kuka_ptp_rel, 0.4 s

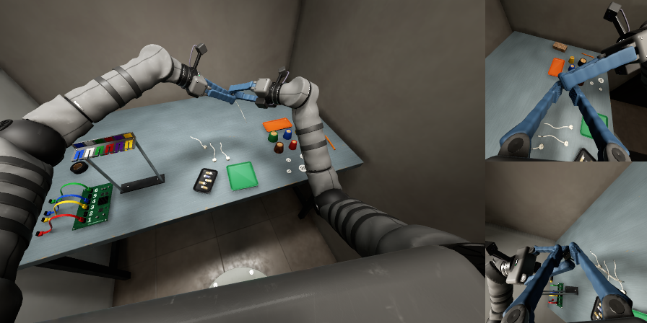R joints 35 11 -9 102 -150 78 11, 691 -79 279, 67 69 -28, 23 -55 -80, 15. L joints 83 23 -78 71 128 -59 157, 684 -61 265, 19 -79 -59, -97 -25 2, 15. Camera 95 -12 620, 62 -10 -78, -16 -99 0

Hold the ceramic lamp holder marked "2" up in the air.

R: PTP_REL {A1 0.03, A2 -0.08, A3 0.00, A4 -0.10, A5 -0.05, A6 -0.11, A7 -0.02}
R: GRIP(27.2)
L: GRIP(0.0)
